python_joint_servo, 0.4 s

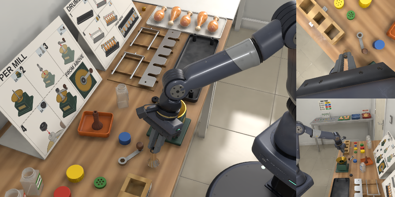R joints 30 29 84 13 51 -40, 523 -225 99, 34 1 -94, 5 -100 0, 14. Torso joints 440. Camera 975 278 976, -46 -54 -70, -76 64 0
arm.servo_j([0.531, 0.508, 1.460, 0.233, 0.894, -0.699])
arm.gripper.move(0.014)
torso.move(0.440)

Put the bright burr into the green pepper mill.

arm.servo_j([0.610, 0.369, 1.393, 0.218, 1.100, -0.703])
arm.gripper.move(0.000)
